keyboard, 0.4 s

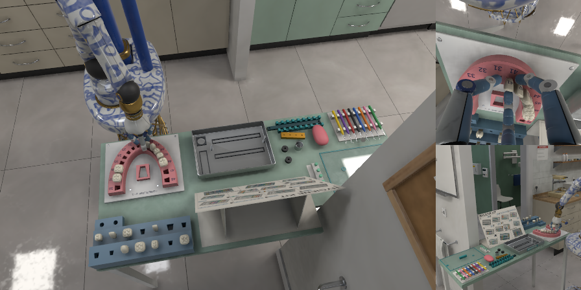R -285 969 563, -1 99 -16, 99 -1 -16, 29, tips 0 -22 146, 19 11 146, -20 11 147. Base. Camera 1030, 0 87 50, 100 0 0

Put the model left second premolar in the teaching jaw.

> r21 s1 z2 thumb 0 0 1
